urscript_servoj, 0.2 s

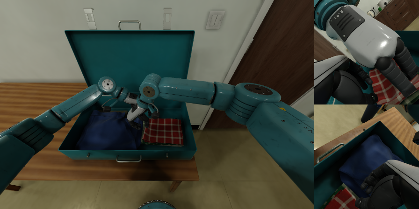R joints 89 7 -89 83 85 -68 -14, 456 68 117, 0 -26 -96, 1 96 -26, 21, tips 15 29 125, 21 64 126, 4 64 125. L joints 67 31 -60 81 102 -64 -57, 528 58 118, 0 -25 -97, 0 97 -25, 20, tips 15 -29 124, 21 -65 125, 4 -64 125. Torso joints 259. Base. Head 0 46. Camera 168 0 555, 70 0 -72, 0 -100 0
servoj([1.5597, 0.1136, -1.5495, 1.4512, 1.4798, -1.1796, -0.2439]) # right
rq_move(200) # right
set_thumb([0.015, 0.029, 0.125]) # right
set_index([0.021, 0.064, 0.126]) # right
set_middle([0.004, 0.064, 0.125]) # right
servoj([1.1730, 0.5345, -1.0470, 1.4096, 1.7834, -1.1091, -0.9952]) # left
rq_move(201) # left
set_thumb([0.015, -0.029, 0.124]) # left
set_index([0.021, -0.065, 0.125]) # left
set_middle([0.004, -0.064, 0.125]) # left
set_torso([0.259])
set_base([0.000, 0.000, 0.0000])
set_head([0.0003, 0.7970])

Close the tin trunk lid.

servoj([1.5317, 0.1114, -1.5182, 1.4452, 1.4561, -1.2051, -0.2519]) # right
rq_move(199) # right
set_thumb([0.015, 0.029, 0.124]) # right
set_index([0.021, 0.065, 0.126]) # right
servoj([1.1500, 0.5208, -1.0112, 1.4022, 1.7586, -1.1320, -0.9949]) # left
rq_move(200) # left
set_torso([0.264])
set_head([0.0003, 0.7957])
